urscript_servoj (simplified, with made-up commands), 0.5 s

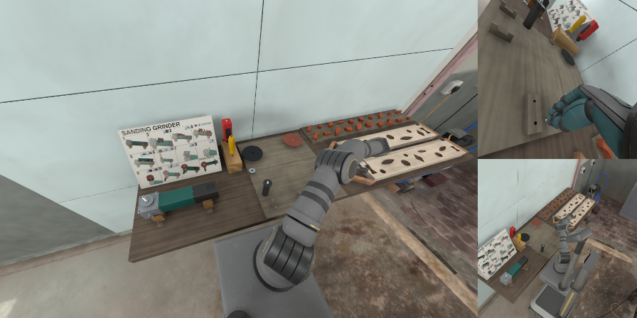R joints 48 62 -34 56 64 90 -132, 360 -410 53, 5 -4 -100, 69 73 0, 1, tips 13 32 104, 18 46 106, 3 45 106. Torso joints 585. Base. Camera 14 137 674, 63 -17 -76, -27 -96 0
servoj([0.8456, 1.0891, -0.5962, 0.9776, 1.1161, 1.5743, -2.3038])
rq_move(253)
set_thumb([0.013, 0.032, 0.104])
set_index([0.018, 0.046, 0.106])
set_middle([0.003, 0.045, 0.106])
set_torso([0.585])
set_base([0.000, 0.000, 0.0000])

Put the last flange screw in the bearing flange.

servoj([0.6907, 0.9094, -0.6050, 1.2265, 1.0874, 1.4995, -2.2962])
rq_move(255)
set_thumb([0.013, 0.037, 0.103])
set_index([0.017, 0.043, 0.105])
set_middle([0.003, 0.043, 0.105])
set_base([0.000, 0.000, 0.0003])
